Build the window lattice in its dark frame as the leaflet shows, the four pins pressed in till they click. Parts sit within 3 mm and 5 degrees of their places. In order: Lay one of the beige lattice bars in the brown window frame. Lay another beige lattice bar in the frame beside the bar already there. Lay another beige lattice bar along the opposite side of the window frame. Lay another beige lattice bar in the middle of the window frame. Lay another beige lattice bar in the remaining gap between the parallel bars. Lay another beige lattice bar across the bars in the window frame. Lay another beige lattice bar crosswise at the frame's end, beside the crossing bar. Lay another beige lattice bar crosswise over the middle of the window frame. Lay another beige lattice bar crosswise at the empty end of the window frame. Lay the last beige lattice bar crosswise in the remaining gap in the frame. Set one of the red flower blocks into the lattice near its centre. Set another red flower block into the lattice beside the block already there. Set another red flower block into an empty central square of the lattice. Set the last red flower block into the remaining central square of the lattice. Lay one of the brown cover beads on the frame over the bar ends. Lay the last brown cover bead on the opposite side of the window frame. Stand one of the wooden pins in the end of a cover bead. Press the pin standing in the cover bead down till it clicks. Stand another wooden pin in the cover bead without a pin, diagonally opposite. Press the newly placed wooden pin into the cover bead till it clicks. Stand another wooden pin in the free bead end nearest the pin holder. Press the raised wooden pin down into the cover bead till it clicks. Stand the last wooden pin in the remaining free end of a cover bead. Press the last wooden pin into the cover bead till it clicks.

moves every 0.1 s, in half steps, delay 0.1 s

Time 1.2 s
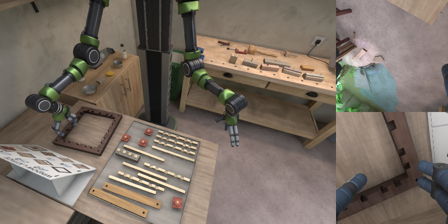C549 R363692375491598485449482416061t500460646i512538647m488538647e393615445 L593684364520589459504541591126t500575645i512426647m488426647e541629446

R472500532487528505500t500512500i500488500m500488500 L481450518461480492500
R473498534485528504500t500513500i500488500m500488500 L479444522461480495500
R476496537487528503500 L477438526459480496500
R477494538487528503500t500510497i500492498m500492498 L477432528460480498500
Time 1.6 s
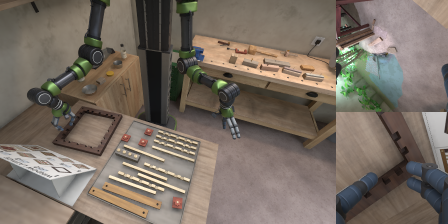C549 R358692380486597478436474428033t500475646i512525647m488525647e394621455 L590675366529576442495561579126t500575645i512426647m488426647e534634458

R479492542487528503500t500504500i500496500m500496500 L475424533460480498500
R482490542487530503500t500508497i500494498m500494498 L474420535460480498500
R483488544487528503500t500517494i500487496m500487496 L473416537460482501500
R486486541487528503500t500503499i500497499m500497499 L472416539461482502500
